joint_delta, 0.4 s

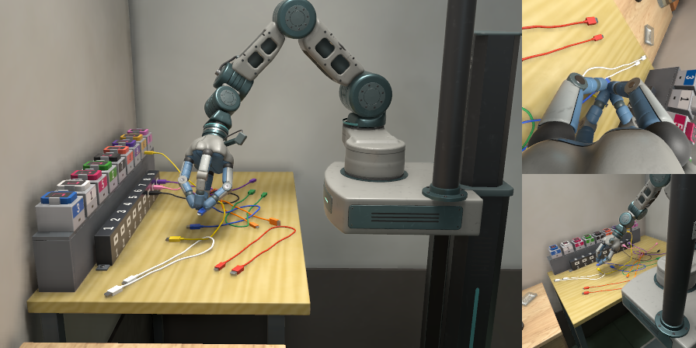R joints 88 -98 37 108 -42 12 26, 455 126 97, 13 69 -71, 99 -4 14, 9, tips 0 -17 157, 8 0 157, 0 11 158, -9 0 157. Torso joints 584. Base. Camera 267 1257 479, 5 -96 -27, -100 -5 0

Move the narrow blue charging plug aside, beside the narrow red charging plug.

R434517581461466523414491t500511494i484500491m500482490r515500491 B500500500
